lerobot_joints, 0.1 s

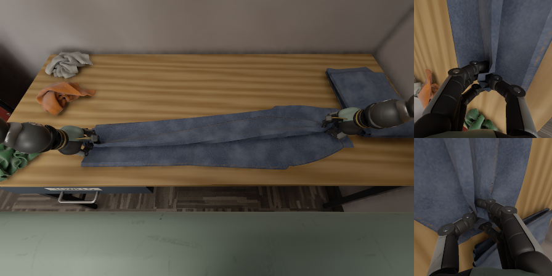R joints 73 83 -96 104 -43 -15 105, 520 -486 823, 43 1 -90, 90 -1 43, 1, tips 0 -13 142, 23 -4 144, 0 5 148, -23 -11 141. L joints 87 91 -113 123 -41 -25 110, 444 431 828, 44 0 -90, -90 1 -44, 1, tips 0 11 144, 23 3 144, 0 -8 147, -23 7 141. Torso joints 719. Base. Head 0 60. Camera 120 0 1429, 49 0 -87, 0 -100 0
{"right_j1.pos": 72.8, "right_j2.pos": 83.2, "right_j3.pos": -95.6, "right_j4.pos": 104.1, "right_j5.pos": -43.4, "right_j6.pos": -14.7, "right_j7.pos": 105.0, "right_grip.pos": 0, "right_thumb_x.pos": 0.0, "right_thumb_y.pos": -12.7, "right_thumb_z.pos": 142.3, "right_index_x.pos": 23.0, "right_index_y.pos": -4.1, "right_index_z.pos": 143.6, "right_middle_x.pos": 0.0, "right_middle_y.pos": 5.5, "right_middle_z.pos": 147.8, "right_ring_x.pos": -23.0, "right_ring_y.pos": -11.4, "right_ring_z.pos": 141.2, "left_j1.pos": 86.5, "left_j2.pos": 91.3, "left_j3.pos": -113.4, "left_j4.pos": 122.9, "left_j5.pos": -41.5, "left_j6.pos": -25.1, "left_j7.pos": 109.7, "left_grip.pos": 1, "left_thumb_x.pos": 0.0, "left_thumb_y.pos": 10.7, "left_thumb_z.pos": 144.0, "left_index_x.pos": 23.0, "left_index_y.pos": 2.9, "left_index_z.pos": 143.8, "left_middle_x.pos": 0.0, "left_middle_y.pos": -7.8, "left_middle_z.pos": 147.0, "left_ring_x.pos": -23.0, "left_ring_y.pos": 7.1, "left_ring_z.pos": 141.2, "t1.pos": 719.2, "forward.pos": 0.0, "left.pos": 0.0, "turn_left.pos": 0.0, "pan.pos": 0.1, "tilt.pos": 60.3}

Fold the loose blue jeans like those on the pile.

{"right_j1.pos": 72.4, "right_j2.pos": 83.3, "right_j3.pos": -95.8, "right_j4.pos": 103.9, "right_j5.pos": -42.8, "right_j6.pos": -14.7, "right_j7.pos": 104.7, "right_grip.pos": 0, "right_thumb_x.pos": 0.0, "right_thumb_y.pos": 12.6, "right_thumb_z.pos": 127.0, "right_index_x.pos": 23.0, "right_index_y.pos": -14.4, "right_index_z.pos": 137.3, "right_middle_x.pos": 0.0, "right_middle_y.pos": -16.1, "right_middle_z.pos": 136.7, "right_ring_x.pos": -23.0, "right_ring_y.pos": -17.1, "right_ring_z.pos": 137.5, "left_j1.pos": 85.4, "left_j2.pos": 92.1, "left_j3.pos": -114.1, "left_j4.pos": 123.3, "left_j5.pos": -39.7, "left_j6.pos": -25.6, "left_j7.pos": 108.4, "left_grip.pos": 0, "left_thumb_x.pos": 0.0, "left_thumb_y.pos": -19.6, "left_thumb_z.pos": 124.1, "left_index_x.pos": 23.0, "left_index_y.pos": 14.4, "left_index_z.pos": 137.0, "left_middle_x.pos": 0.0, "left_middle_y.pos": 14.4, "left_middle_z.pos": 136.5, "left_ring_x.pos": -23.0, "left_ring_y.pos": 11.6, "left_ring_z.pos": 138.4, "t1.pos": 719.2, "forward.pos": -0.1, "left.pos": 0.0, "turn_left.pos": 0.0, "pan.pos": 0.1, "tilt.pos": 60.3}
